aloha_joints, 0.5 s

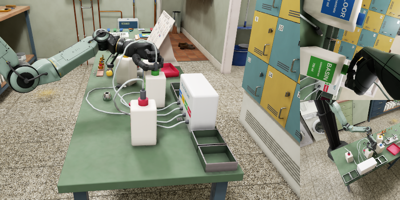R joints -14 22 88 -63 -63 -14, 748 -55 168, 19 -92 -35, 98 17 9, 3, tips 21 40 128, 26 70 130, 8 55 76, -14 52 67. Torso joints 647. Camera 293 -928 516, 39 81 -45, 90 -44 0
[-0.248, 0.380, 1.536, -1.095, -1.101, -0.242, 0.03, 0.021, 0.040, 0.128, 0.026, 0.070, 0.130, 0.008, 0.055, 0.076, -0.014, 0.052, 0.067, 0.647]

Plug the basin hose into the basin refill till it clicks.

[-0.253, 0.381, 1.535, -1.097, -1.106, -0.239, 0.05, 0.020, 0.038, 0.128, 0.026, 0.071, 0.130, 0.008, 0.055, 0.076, -0.014, 0.052, 0.068, 0.647]
